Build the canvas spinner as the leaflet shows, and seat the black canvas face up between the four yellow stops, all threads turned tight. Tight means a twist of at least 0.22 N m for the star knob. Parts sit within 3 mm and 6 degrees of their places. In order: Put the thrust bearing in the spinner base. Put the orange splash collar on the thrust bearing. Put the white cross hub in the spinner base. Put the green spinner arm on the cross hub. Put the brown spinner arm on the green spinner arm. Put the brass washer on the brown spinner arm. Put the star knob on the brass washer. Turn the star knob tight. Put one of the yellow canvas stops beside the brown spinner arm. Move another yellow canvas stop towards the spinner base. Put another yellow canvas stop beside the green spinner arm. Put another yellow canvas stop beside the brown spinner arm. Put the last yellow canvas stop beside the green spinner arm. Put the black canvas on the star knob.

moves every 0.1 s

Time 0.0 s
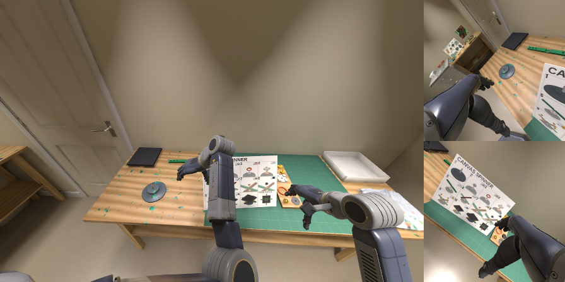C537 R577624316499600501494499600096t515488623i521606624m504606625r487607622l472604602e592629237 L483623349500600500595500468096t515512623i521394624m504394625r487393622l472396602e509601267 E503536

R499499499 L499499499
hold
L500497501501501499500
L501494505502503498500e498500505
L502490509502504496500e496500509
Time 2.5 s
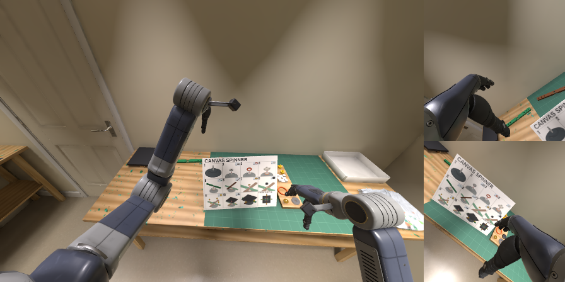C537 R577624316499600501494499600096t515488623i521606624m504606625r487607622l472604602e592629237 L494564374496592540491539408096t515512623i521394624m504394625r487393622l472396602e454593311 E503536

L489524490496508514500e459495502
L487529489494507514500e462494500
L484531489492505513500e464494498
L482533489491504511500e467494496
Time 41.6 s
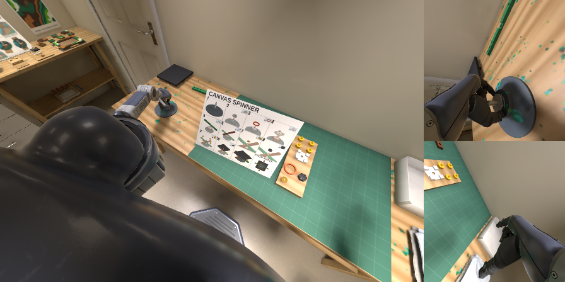C558 R654601263538591483541500591072t515488623i515605624m506544575r490540566l479539560e607602190 L426657420465590525443500418024t514481624i515428626m506455563r490457556l478459551e414595313 E534557

Lt500499500i500501500
Lt500501500i500499500
Lt500502500i500498500
Lt500503500i500497500
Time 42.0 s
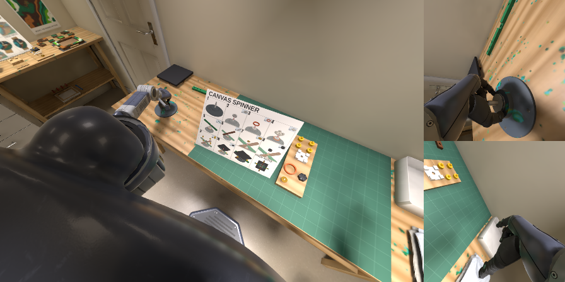C558 R654601263538591483541500591072t515488623i515605624m506544575r490540566l479539560e607602190 L426657420465590524443500418027t514482625i515426626m506455563r490457556l478459551e414595313 E534557

Lt500506500i500493500m500501502r500501501l500501501
Lt501513500i500486500m500501505r500501504l501502503
Lt501512500i500486500m500502505l500502505
Lm500500507r500501507
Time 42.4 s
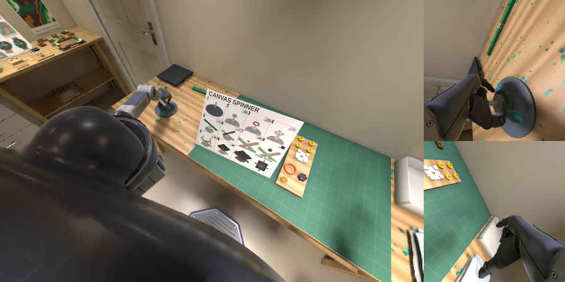C558 R654601263538591483541500591072t515488623i515605624m506544575r490540566l479539560e607602190 L427656420465590525443500418044t514493625i515413626m506456566r490459559l479461554e414595313 E534557

Lm500500506l500500502
Lm500500506r500501505l501500502
Lm500499507r500500502
L498496500m499499508l501500502
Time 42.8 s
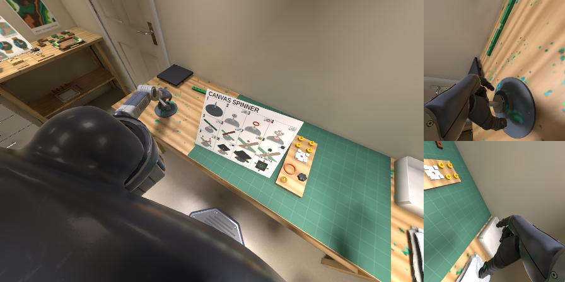C558 R654601263538591483541500591072t515488623i515605624m506544575r490540566l479539560e607602190 L427656420465590525443500418049t515497625i515410626m507457572r490460565l479461557e414595313 E534557

L497487500m499499508r500500501l500500502e495492502
L497474500e491487501
L498460499m500499503e489483500
L500450499m500500496e489480501
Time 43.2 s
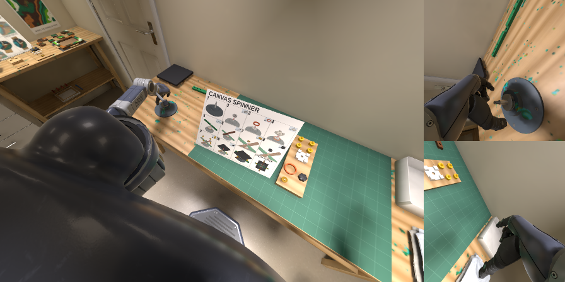C558 R654601263538591483541500591072t515488623i515605624m506544575r490540566l479539560e607602190 L426646420465590525443500418049t514497625i515410626m506456580r490460566l478461559e411589312 E534557

L500447499m501501495l501500501e489477502
L501447499m500501495e491476504
L500446499e492475504
L502447496m500500499e493476503
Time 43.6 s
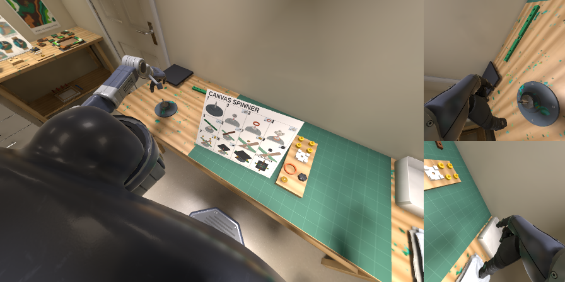C558 R654601263538591483541500591072t515488623i515605624m506544575r490540566l479539560e607602190 L426622421465590525443500418049t514497625i515410626m506456575r490460566l479461560e406579313 E534557

L508450490500502500500e492477499
L516458481500504500500
L525474471500506500500
L532490464499507500500
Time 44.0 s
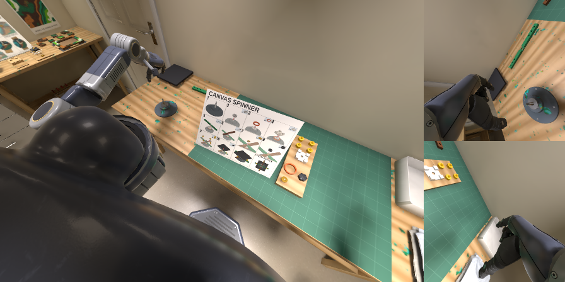C558 R654601263538591483541500591072t515488623i515605624m506544575r490540566l479539560e607602190 L433605413466590527438501421049t514497625i515410626m506456575r490460566l479461560e402572310 E534557

L535502461499507500500e492505484
L535508460500508500500e493506484
L535509460500508499500e495509485
L535509461499508499500e497510488
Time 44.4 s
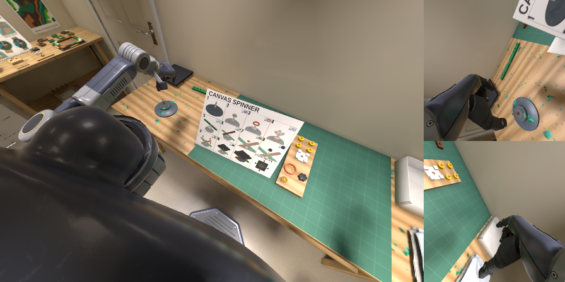C558 R654601263538591483541500591072t515488623i515605624m506544575r490540566l479539560e607602190 L449607396469590531430500429049t514497625i515410626m506456575r490460566l479461560e398575303 E534557

L535509461499508500500e498510490
L535509461499508500500e499510492
L535509461500508500500e500509493
L534509461500508500500e501509495
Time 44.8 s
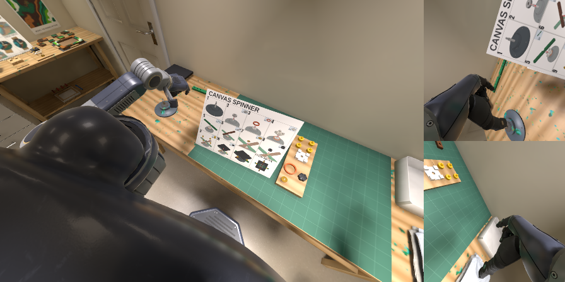C558 R654601263538591483541500591072t515488623i515605624m506544575r490540566l479539560e607602190 L465611379473590534421500438049t514497625i515410626m506456575r490460566l479461560e398580299 E534557

L534509460499508500500e503510499
L534509460499508499500e504510501
L535509461500509499500
L535509461500509500500
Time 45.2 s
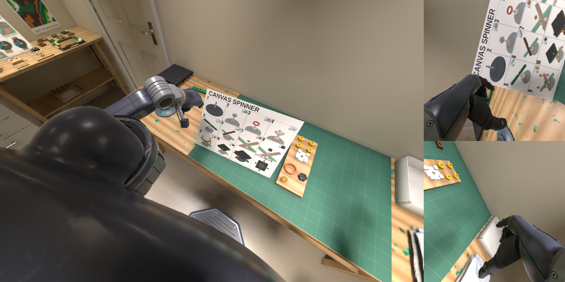C558 R654601263538591483541500591072t515488623i515605624m506544575r490540566l479539560e607601190 L480615362478590537414501449049t514497625i515410626m506456575r490460566l479461560e399584298 E534557

L535508461499508500500
L534508462499508500500
L534509462500508500500
L534509461500508500500
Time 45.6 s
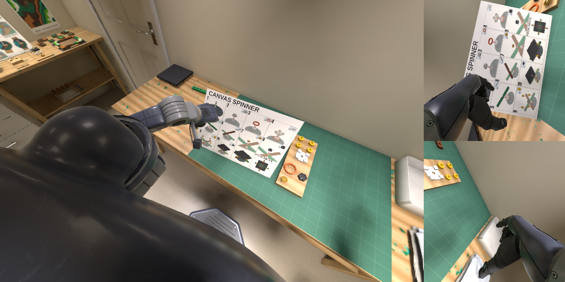C558 R654601263538591483541500591072t515488623i515605624m506544575r490540566l479539560e607601190 L496619345483590539408500460049t514497625i515410626m506456575r490460566l479461560e406591305 E534557

L534509461500508500500e526515524
L534509461500508500500
L535508461500508500500
L534508461500508500500
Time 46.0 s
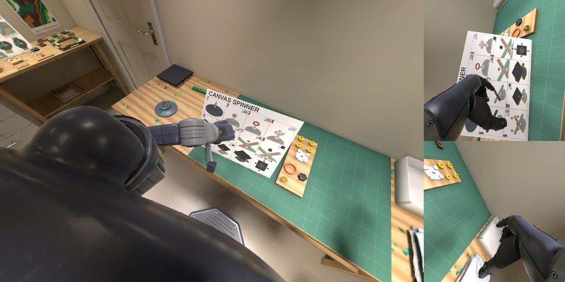C558 R654601263538591483541500591072t515488623i515605624m506544575r490540566l479539560e607602190 L510623330487590541405500470049t514497625i515410626m506456575r490460566l479461560e420599316 E534557

L534509461499508499500
L534509461499508499500
L534509461500508500500
L534509461500508500500
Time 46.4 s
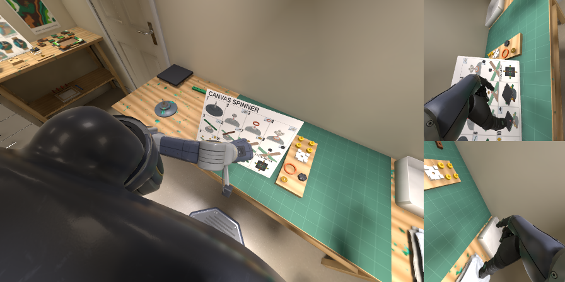C558 R654601263538591483541500591072t515488623i515605624m506544575r490540566l479539560e607602190 L527627311493590542401500483049t514497625i515410626m506456575r490460566l479461560e442609321 E534557

L534509461500509500500
L534508461500509500500
L533508462500508499500e546510492
L533509465500508499500
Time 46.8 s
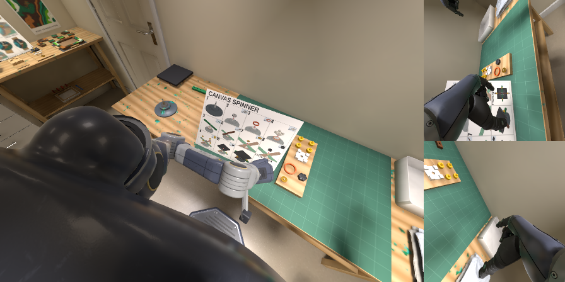C558 R654601263538591483541500591072t515488623i515605624m506544575r490540566l479539560e607602190 L543631294498590543400500496049t514497625i515410626m506456575r490460566l479461560e464616318 E534557

L534510472500507499500
L534510481500506499500
L533510492500505499500
L531510502500504499500
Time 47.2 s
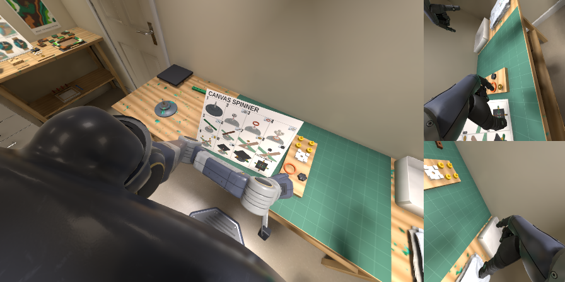C558 R654601263538591483541500591072t515488623i515605624m506544575r490540566l479539560e606602191 L558636285501590543400499504049t514497625i515410626m506456575r490460566l479461560e478617315 E534557

L527510509
L523509513e507493507
L520508516
L518507517
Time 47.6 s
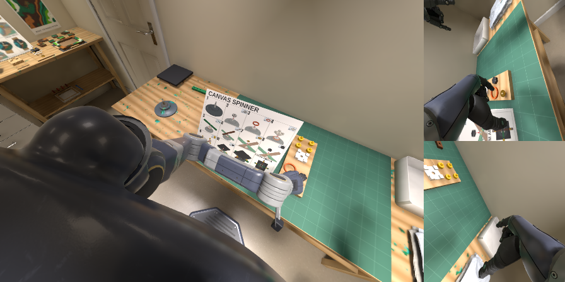C558 R654601263538591483541500591072t515488623i515605624m506544575r490540566l479539560e606602190 L568640289502590543400500506049t514497625i515410626m506456575r490460566l479461560e483614316 E534557

L517507517
L517507517
L518508516
L518508516
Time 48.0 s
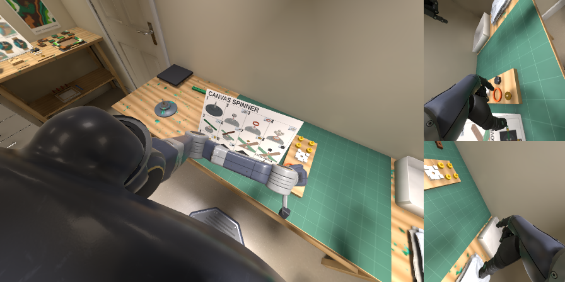C558 R654601263538591483541500591072t515488623i515605624m506544575r490540566l479539560e606602190 L578644297502590543400500506049t514497625i515410626m506456575r490460566l479461560e485612318 E534557

L517507516
L517507516e508492505
L517507516
L514506513
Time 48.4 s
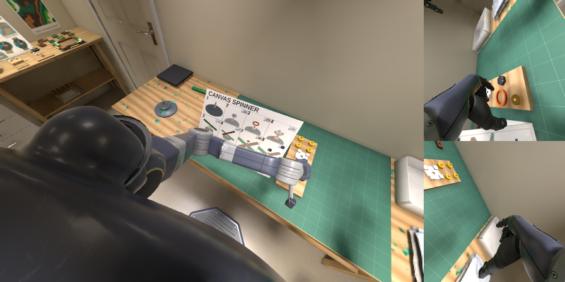C558 R654601263538591483541500591072t515488623i515605624m506544575r490540566l479539560e606602190 L586648304502590543400500506049t514497625i515410626m506456575r490460566l479461560e489609319 E534557

L507503507
hold
hold
hold
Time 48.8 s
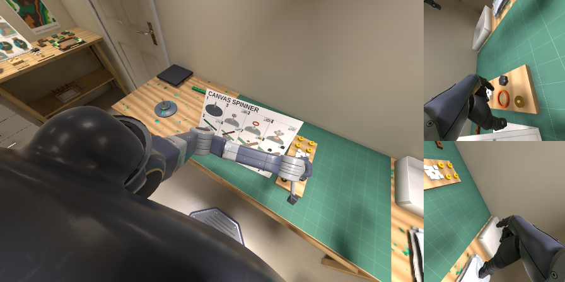C558 R654601263538591483541500591072t515488623i515605624m506544575r490540566l479539560e606602190 L588649306503590543400500506049t514497625i515410626m506456575r490460566l479461560e490609319 E534557

hold
hold
L498500500
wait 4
L507503507
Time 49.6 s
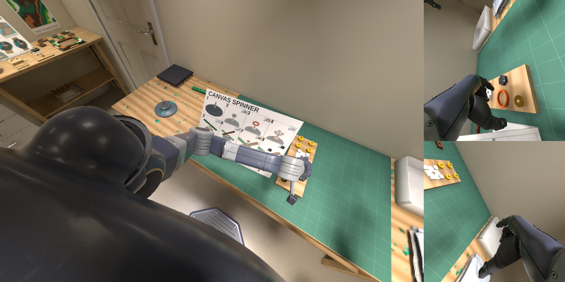C558 R654601263538591483541500591072t515488623i515605624m506544575r490540566l479539560e606602190 L588649306503590543400500506049t514497625i515410626m506456575r490460566l479461560e489609319 E534557

L515507514
L516507515
L513505513
L507502508
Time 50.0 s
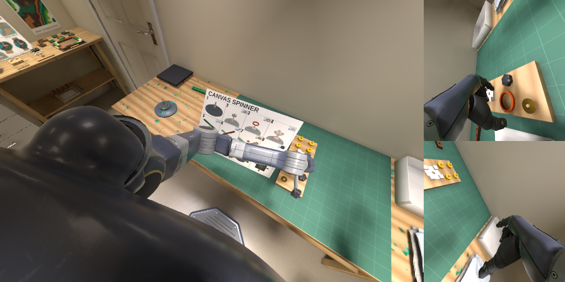C558 R654601263538591483541500591072t515488623i515605624m506544575r490540566l479539560e606602190 L595652312502590543400500506049t514497625i515410626m506456575r490460566l479461560e494606319 E534557

L501500502
hold
hold
hold
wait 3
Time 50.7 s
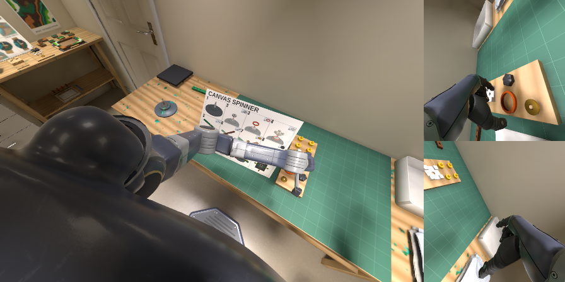C558 R654601263538591483541500591072t515488623i515605624m506544575r490540566l479539560e606602190 L596652313503590543400500506049t514497625i515410626m506456575r490460566l479461560e494606319 E534557

hold
hold
L498506498500501500500
L498512497
L498515498500501500500
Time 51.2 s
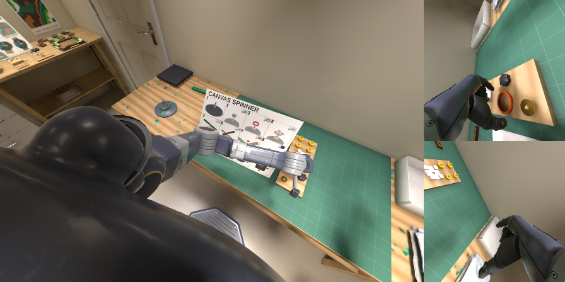C558 R654601263538591483541500591072t515488623i515605624m506544575r490540566l479539560e606602190 L596656312503590543400500507049t514497625i515410626m506456575r490460566l479461560e494607318 E534557

L498516499
L499513499
L499509500e502500500
L498504500
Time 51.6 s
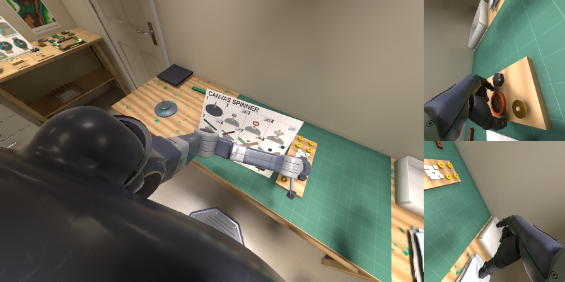C558 R654601263538591483541500591072t515488623i515605624m506544575r490540566l479539560e606601190 L596661312504590543400500508049t514497625i514410626m506456575r490460566l479461560e493608317 E534557

Li501500500
hold
hold
Li502501499
hold
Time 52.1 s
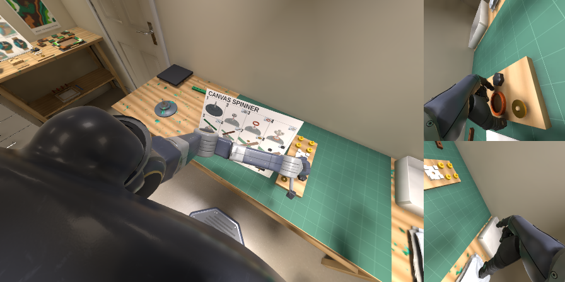C558 R654601263538591483541500591072t515488623i515605624m506544575r490540566l479539560e607601190 L596661312504590543400501508049t514497625i515409625m506456575r490460566l479461560e493608317 E534557

Li502502500
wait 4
Lt500496500i500508501
Li500507501
hold
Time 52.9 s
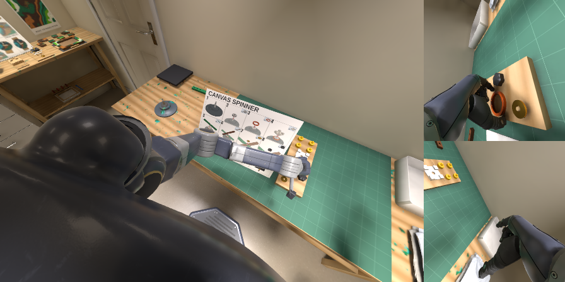C558 R654601263538591483541500591072t515488623i515605624m506544575r490540566l479539560e606601190 L596661312504590543400501508044t514494625i514412626m506456575r490460566l479461560e493608317 E534557

L498502500t501496500
Li501504500
Lt500496500
Lt500497500i501499500
Lt500496500
Li501505500m500500499r500500499
Lt501492500i502511500m500500497r500500497l500500498
Lt501487499i502517500
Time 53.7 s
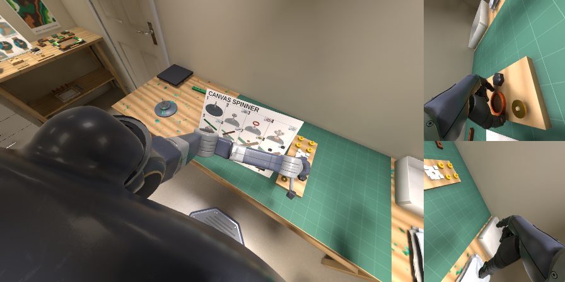C558 R654601263538591483541500591072t515488623i515605624m506544575r490540566l479539560e607601191 L596661312504590543400501508040t515490625i514413625m506456573r490460565l479461559e493608317 E534557

Li502515500m500500497r500500497l501500497
L498499499t501487499m500500497r500500497l501499497
L497491497m500500497r500500497
L494484492t502483498i502514498m500500497r500500497l500500498
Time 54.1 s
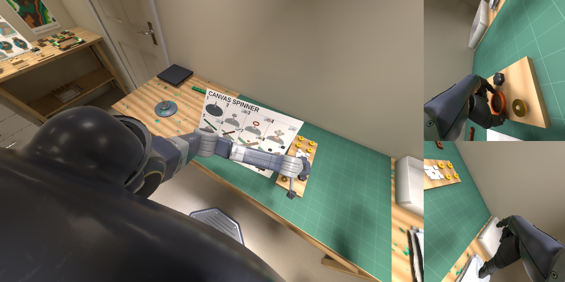C558 R654601263538591483541500591072t515488623i515605624m506544575r490540566l479539560e607601190 L595659312504590543400501508035t515487624i515419626m506456569r490460562l479460555e493608317 E534557

L487483483m500500497r500500497l500500498
L482486475
L480488473i501515498m500500497r500499497l500499498
L480488473e495504497
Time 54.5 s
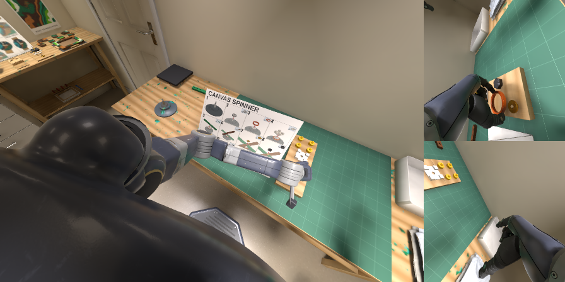C558 R654601263538591483541500591072t515488623i515605624m506544575r490540566l479539560e607601190 L589653302504590543400501508034t515487624i515419625m506456566r490460559l479460553e490611317 E534557

L480488472m500500497l500499498e497503497
L481488472e498504496
L480489472m500499498r500499499l500499499
L478488477500499501500
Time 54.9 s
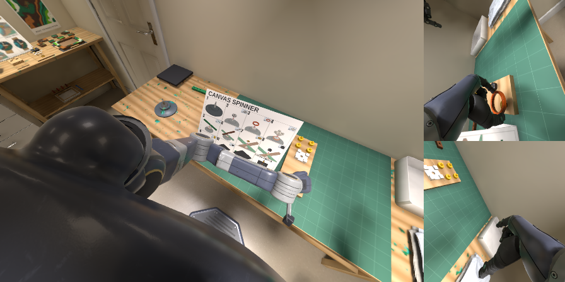C558 R654601263538591483541500591072t515488623i515605624m506544575r490540566l479539560e606602190 L580648290504590542400500508034t515487624i515419625m506456563r490459557l478459551e488613315 E534557

L471487493500495500500
L463489509500491500500r500499499
L457493518500488501500e469510500
L454496523500486501500e464509499
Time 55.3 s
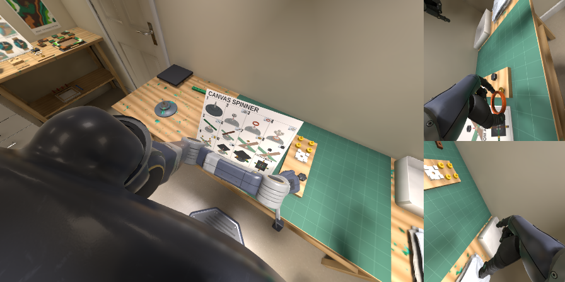C558 R654601263538591483541500591072t515488623i515605624m506544575r490540566l479539560e606602191 L565644292499591542400500496034t515487624i515419625m506455563r490458556l478458551e478617313 E534557

L453497525500486500500e460508497
L453498525501486501500e460506497
L453498525501486501500e461501499
L453498524500486501500e460496502
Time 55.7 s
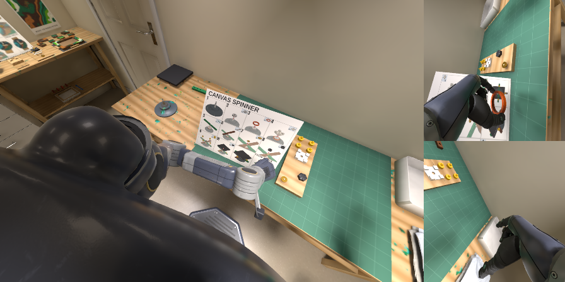C558 R654601263538591483541500591072t515488623i515605624m506544575r490540566l479539560e607602190 L545642302490591541403501475034t515487624i515419625m506455563r490458556l478458551e460620313 E534557

L453498525500486501500e460491505
L453498525500486501500e460486507
L452498526500486501500
L452499525500486501500
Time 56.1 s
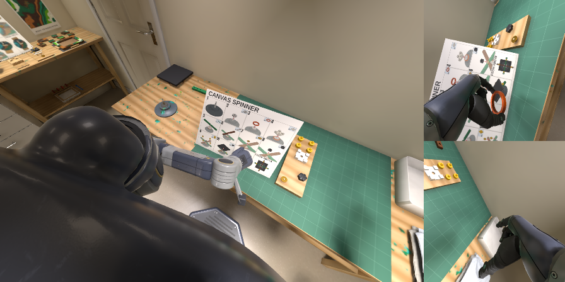C558 R654601263538591483541500591072t515488623i515605624m506544575r490540566l479539560e607602190 L524641313482591538410501455034t515487624i515419625m506455563r490458556l478458551e441614315 E534557

L452499525501486501500
L453498525501486501500
L454498526500486501500
L455498527500486501500
